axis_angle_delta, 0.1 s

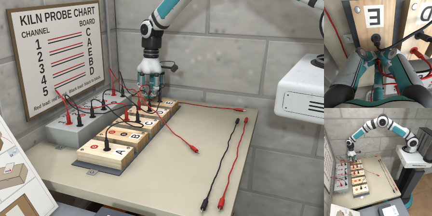R 694 -83 55, -1 10 -99, 71 70 6, 5, tips 0 -11 144, 9 -4 144, 5 9 144, -6 9 144, -11 -4 141. Base. Camera 34 858 468, 50 -78 -38, -84 -54 0

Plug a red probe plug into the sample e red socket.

position: -0.1 0.1 -1.3; rotation: 0.23 0.97 0.11 0.2; gripper: 2.2; thumb: 0.0 2.3 -1.8; index: -3.1 1.1 -2.8; middle: -1.8 -2.6 -2.7; ring: 1.9 -2.8 -2.9; little: 2.6 0.9 -2.2
base: 0.0 0.0 0.0
